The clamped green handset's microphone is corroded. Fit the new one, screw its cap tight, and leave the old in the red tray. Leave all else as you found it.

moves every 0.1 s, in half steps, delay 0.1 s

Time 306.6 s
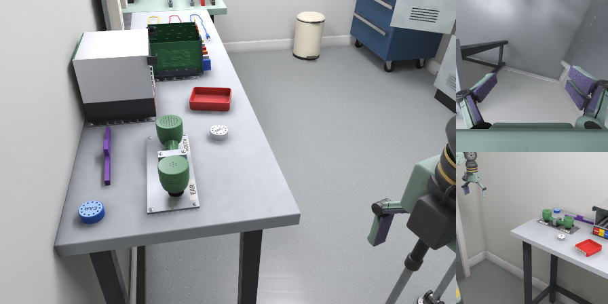C536 R552587308500600500544500410120e639547293

hold
B501497500
B503489500
B505480500
B506476500
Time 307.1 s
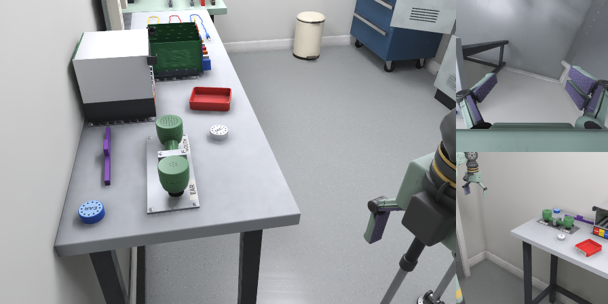C536 R550587311500600500544500410120e636547296

B505479500
B503488500
hold
hold
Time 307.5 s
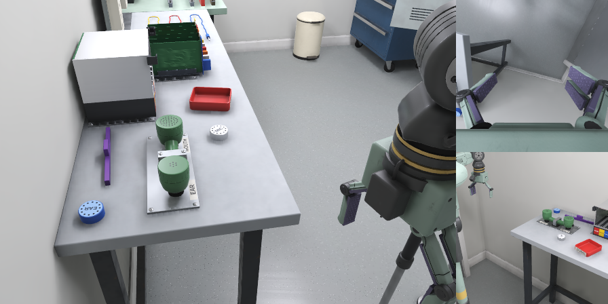C536 R546587316500600500544500410120e632547301

hold
hold
hold
hold
R489500516500504500460
